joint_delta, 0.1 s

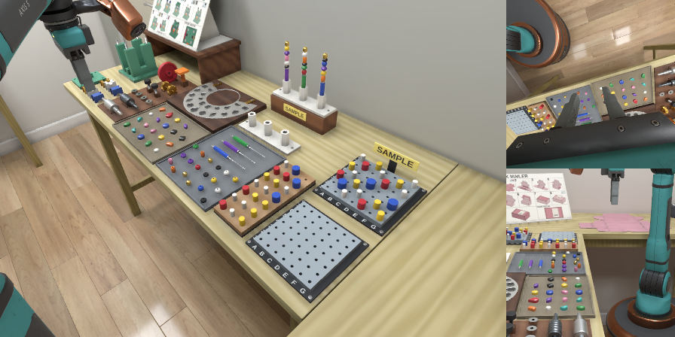R joints -62 -2 85 0 98 62, 322 494 261, 0 0 -100, 0 100 0, 43. Camera 232 -296 565, 42 64 -65, 80 -59 -6

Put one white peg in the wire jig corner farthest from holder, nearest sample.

R539475551500476456478
